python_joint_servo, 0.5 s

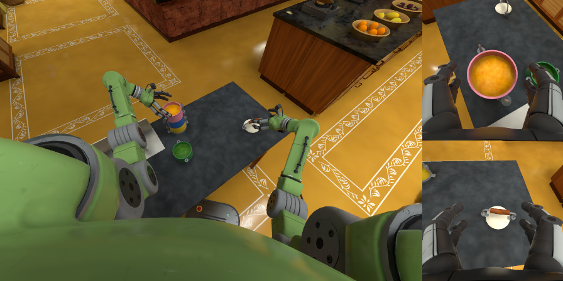R joints 14 -16 57 65 66 -88 58, 619 -168 986, 61 49 -62, 67 -74 7, 103, tips 18 -60 147, 18 59 147, -18 61 147, -18 -59 147. L joints 36 24 45 29 97 -137 45, 582 355 1004, 23 -66 -71, -94 -33 0, 126, tips 19 72 146, 18 -71 147, -18 -71 147, -18 70 147. Torso joints 771. Base. Camera 98 14 1599, 47 9 -88, 19 -98 0
right.servo_j([0.242, -0.273, 0.989, 1.140, 1.153, -1.529, 1.013])
right.gripper.move(0.103)
right.move_thumb(0.018, -0.060, 0.147)
right.move_index(0.018, 0.059, 0.147)
right.move_middle(-0.018, 0.061, 0.147)
right.move_ring(-0.018, -0.059, 0.147)
left.servo_j([0.631, 0.422, 0.785, 0.508, 1.685, -2.393, 0.792])
left.gripper.move(0.126)
left.move_thumb(0.019, 0.072, 0.146)
left.move_index(0.018, -0.071, 0.147)
left.move_middle(-0.018, -0.071, 0.147)
left.move_ring(-0.018, 0.070, 0.147)
torso.move(0.771)
base.move(0.000, 0.000, 0.000)

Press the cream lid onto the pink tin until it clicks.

right.servo_j([0.209, -0.130, 0.939, 1.048, 1.106, -1.681, 0.772])
right.gripper.move(0.069)
right.move_thumb(0.018, -0.047, 0.147)
right.move_index(0.018, 0.036, 0.146)
right.move_middle(-0.018, 0.039, 0.146)
right.move_ring(-0.018, -0.037, 0.146)
left.servo_j([0.770, 0.214, 1.199, 0.484, 1.934, -2.572, 1.130])
left.move_thumb(0.019, 0.072, 0.147)
left.move_index(0.018, -0.071, 0.146)
left.move_middle(-0.018, -0.072, 0.147)
left.move_ring(-0.018, 0.071, 0.147)
torso.move(0.773)
